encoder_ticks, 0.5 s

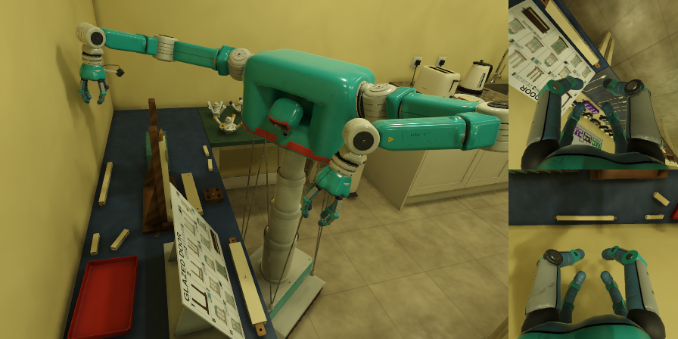R joints 61 81 -43 72 84 -97 -6, 491 -578 1164, 12 -8 -99, 98 18 11, 38, tips 0 -26 123, 26 0 123, 0 26 123, -26 0 123. L joints 78 88 -76 129 88 -64 32, 410 301 1105, 29 -15 -95, -83 45 -33, 42, tips 0 27 123, 27 0 123, 0 -28 123, -28 0 123. Torso joints 552. Base. Camera 957 508 1585, -67 -50 -55, -63 77 7
2739,2975,1560,2871,3005,942,1981,38,0,-26,123,26,0,123,0,26,123,-26,0,123,2940,3051,1185,3512,3050,1322,2409,42,0,27,123,27,0,123,0,-28,123,-28,0,123,552,0,0,2048

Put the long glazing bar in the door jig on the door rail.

2690,2948,1658,2876,2954,905,1979,38,0,-26,123,26,0,123,0,26,123,-26,0,123,2822,3036,1330,3514,3034,1272,2410,42,0,28,123,28,0,123,0,-28,123,-29,0,123,504,0,0,2048
